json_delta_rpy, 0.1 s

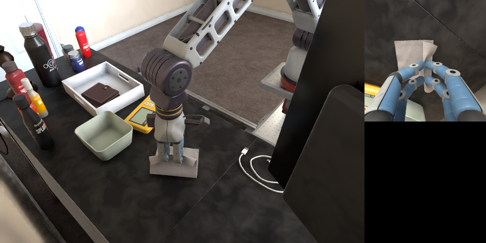R 956 -92 72, 1 0 -100, 81 58 1, 0, tips 18 -8 147, 18 6 147, -18 5 147, -18 -9 147. Camera 1242 219 590, -53 -50 -69, -67 74 -3

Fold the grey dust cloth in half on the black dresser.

{"arm": {"position": {"x": -8.7, "y": -4.9, "z": -7.1}}}
